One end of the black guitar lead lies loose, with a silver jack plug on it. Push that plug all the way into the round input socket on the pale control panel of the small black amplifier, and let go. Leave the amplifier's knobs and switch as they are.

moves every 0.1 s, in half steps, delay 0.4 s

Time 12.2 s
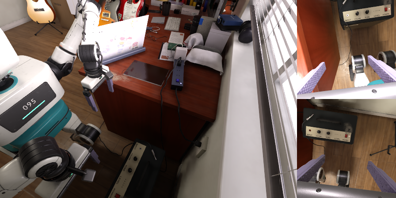C551 R446640275500600500460500409128e388590230 L445640365500600500460500408128e430560438

hold
R500498500 L500498500
R500492500e500492500 L500492500e500492500
R500482500e500482500 L500484500e500482500
R500474500e500474500 L500476500e500474500
R500470500e500468500 L500468500e500468500
R500462500e500462500 L500460500e500462500
R500454500e500458500 L500454500e500458500
R500448500e500454503 L500450500e497456500
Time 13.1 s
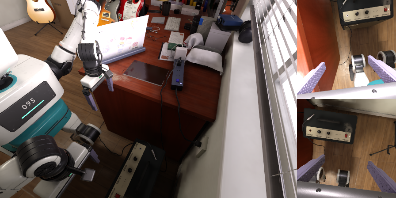C551 R446638275500600500460500409128e388588231 L445638365500600500460500408128e430558438

R500454500e502458501 L500454500e497458500
R500460500e500460500 L500458500e500460500
R500462500e500460500 L500460500e500460500
R500460500e500460500 L500460500e500460500
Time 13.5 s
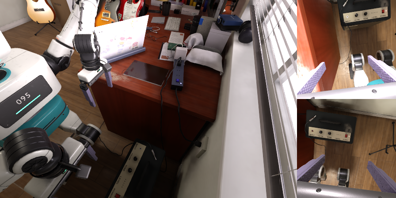C551 R446629275500600500460500408128e388580231 L445629365500600500460500408128e430550438

R500458500e500460500 L500460500e500460500
R500462500e500460500 L500462500e500460500
R500460500e500460500 L500462500e500460500
R500460500e500460500 L500462500e500460500
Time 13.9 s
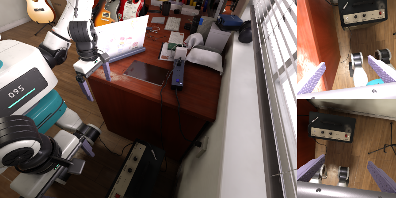C551 R446619275500600500460500408128e388570231 L445619365500600500460500408128e429541438

R500462500e500460500 L500462500e500460500
R500462500e500460500 L500460500e500460500
R500460500e500460500 L500460500e500460500
R500462500e500462500 L500462500e500462500
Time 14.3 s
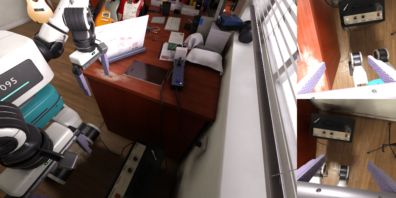C551 R446610275500600500460500408128e388561231 L445610365500600500460500408128e429532438

R500464500e500464500 L500464500e500462500
R500460500e500462500 L500460500e500462500
R500460500e500460500 L500460500e500462500
R500464500e500462500 L500464500e502462501
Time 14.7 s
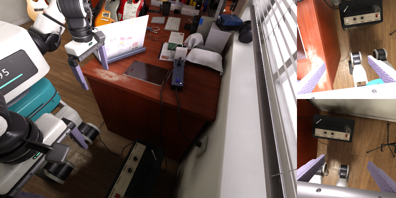C551 R446601275500600500460500408128e388552231 L445601365500600500460500408128e429523438

R500462500e500462500 L500464500e500460500
R500460500e500460500 L500460500e500460500
R500460500e500460500 L500460500e500460500
R500462500e500460500 L500462500e500460500
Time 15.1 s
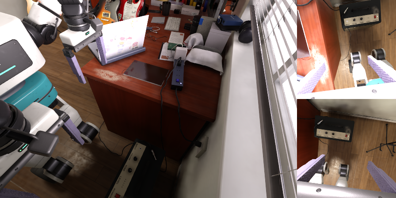C551 R446592275500600500460500409128e388544231 L445593365500600500460500408128e429514438

R500462500e500460500 L500462500e500460500
R500460500e500460500 L500460500e500460500
R500460500e500460500 L500460500e500460500
R500462500e500462500 L500462500e500460500
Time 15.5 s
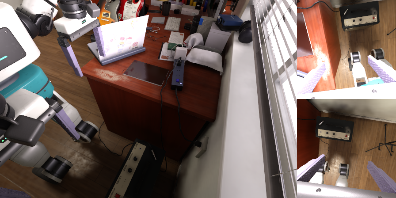C551 R446584275500600500460500409128e388535231 L445584365500600500460500408128e429505438

R500462500e500462500 L500462500e500462500
R500464500e500462500 L500464500e502464501
R500470500e501466498 L500470500e503464500
R500478500e501472498 L500478500e503468500
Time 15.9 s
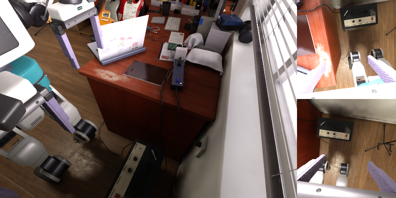C551 R446575275500600500460500408128e388526231 L445575365500600500460500408128e429496438

R500486500e500482500 L500486500e503482500
Le500494500
hold
hold
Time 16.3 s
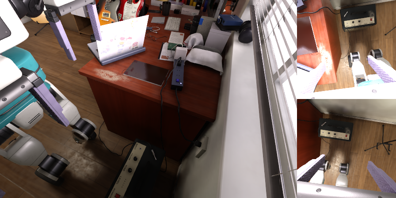C551 R446567275500600500460500408128e388518231 L445567365500600500460500408128e430488438

hold
L502498501
L507496504498498499500
L516492508498492496500
L526488516496488492500
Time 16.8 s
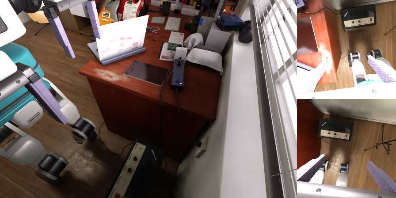C551 R446566275500600500460500409128e388516230 L445566365500600500460500408128e430486438

L535484524495484491500
L544482531493480489500
L552478538492476488500e474522544
L555478546490472487500e470528548
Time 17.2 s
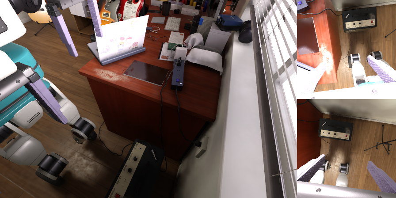C551 R446565275500600500460500408128e388515230 L447564366502600499464500407128e429486439

L557478553487470487500e472538552
L558480559486468486500e474550554
L558484561485466487500e473556551
L555492562485464490500
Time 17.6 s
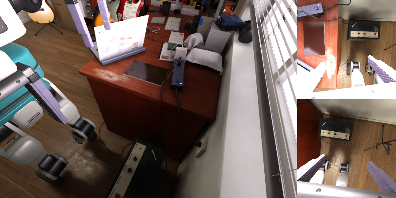C551 R446566275500600500460500408128e388516230 L458560374511599493480496402128e425491448

L552498559484464492500
L552506554484466492500e496582536
L549514544482468493500e502582525
L548522530483472496500
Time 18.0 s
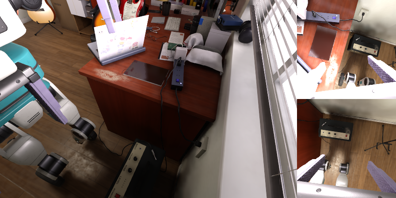C551 R446565275500600500460500408128e388516230 L471556387523596486504484401128e419502460

L547526516484476497500
L548528501486478498500e533576491
L546526486487482500500e543568483
L543524471490486499500e553564471
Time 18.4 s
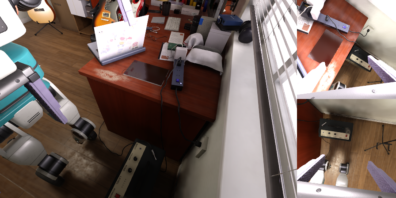C551 R446565275500600500460500408128e388515230 L482558398532592479527470409128e418521468

L543518455493490496500e560556459
L539510444495492496500e561546455
L536502439497494495500e559530448
L533492436499496492500e557518444
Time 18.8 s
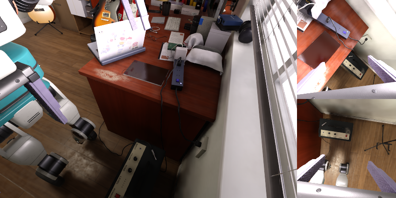C551 R446565275500600500460500408128e388515230 L492564396535590473540460418128e426539466

L528488435502498491500e555508444
L525482435502500491500e549500447
L522478440503500490500e544494448
L516476446505498488500e537490453
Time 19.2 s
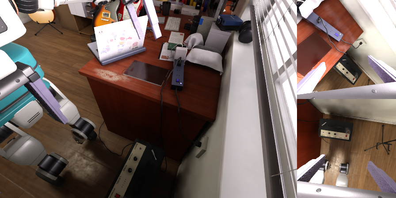C551 R446565275500600500460500408128e388515231 L501566383540588472543456422128e440549456

L511476452503498490500e529486462
L509478461502500491500e524486465
L508480468502500491500e517490473
L505484475501500493500e512488479
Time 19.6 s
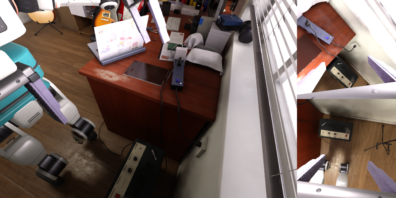C551 R446565275500600500460500409128e388515230 L506562370546585475541455421128e451550443

L502490486501500496500
hold
hold
hold
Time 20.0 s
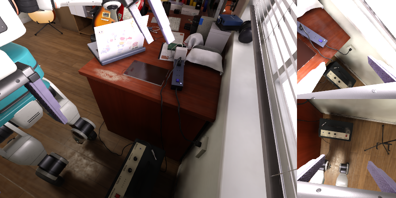C551 R446565275500600500460500408128e388515230 L508557361552583478539454420128e457547435

L501500498
L504498493498500499500
L508496481496498499500e507510485
L514494470490496499500e512524471
L518496460487496500500e515532457
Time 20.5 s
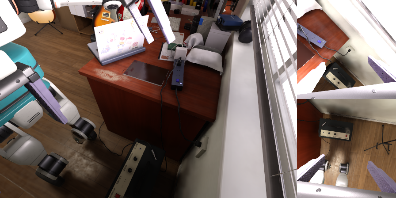C551 R446565275500600500460500408128e388515230 L508557360553582478538454420128e458546433

L521498453483494502500e515536448
L524502447479490503500e513546438
L525510442475488508500e508556428
L525522445474484512500e501562420
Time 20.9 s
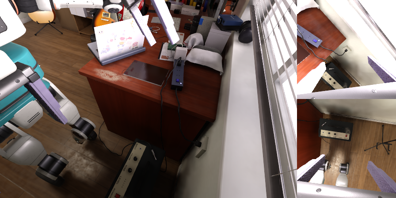C551 R446565275500600500460500409128e388515230 L511556355554580475539450423128e459548430

L524538450473480517500e491568420
L521556453474478522500e481572417
L516574459474474528500e471574413
L508594465477470533500e460572414
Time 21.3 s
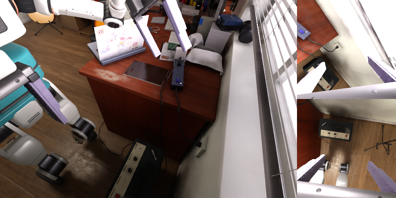C551 R446565275500600500460500408128e388515230 L516557343552578465548440436128e462558416

L499612473482470537500e451568418
L490624481488468539500e445562423
L479632488494468539500e442554429
L467630493498470537500e440544437
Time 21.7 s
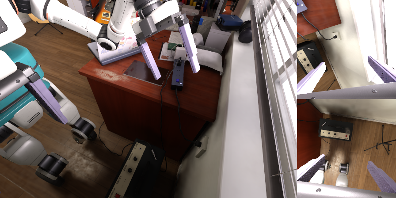C551 R446565275500600500460500408128e388515230 L520571333543580458570441459128e458574397

L455624494501474537500e442536444
L448612493503480534500e449528452
L450592495505486528500e458520463
L457568498505490522500e468512473
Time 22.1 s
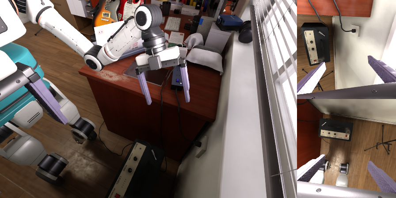C551 R446565275500600500460500409128e388515230 L516600329527587459592464483128e446587379

L470544498503492515500e478506482
L484522497502496507500
hold
hold
